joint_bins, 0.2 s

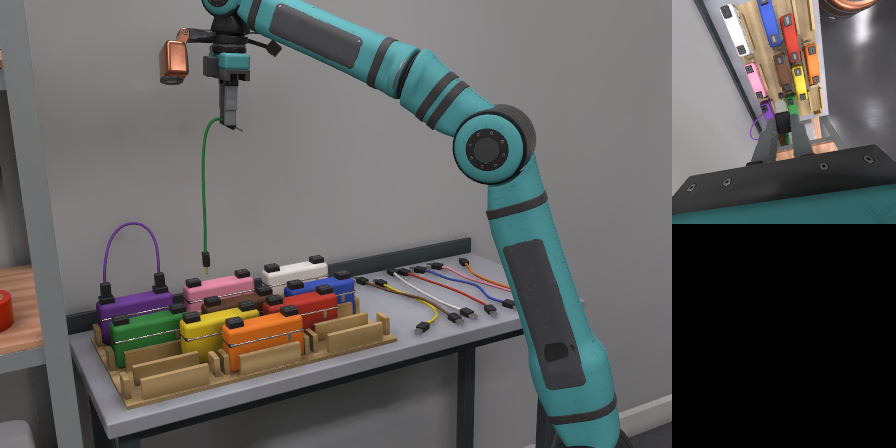R joints -20 13 54 4 109 -48, 701 249 455, 4 8 -100, -93 36 -1, 19. Base. Camera -441 1144 645, 67 -69 -27, -72 -69 -3

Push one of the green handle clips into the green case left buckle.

119 136 118 127 129 137 0 128 128 128
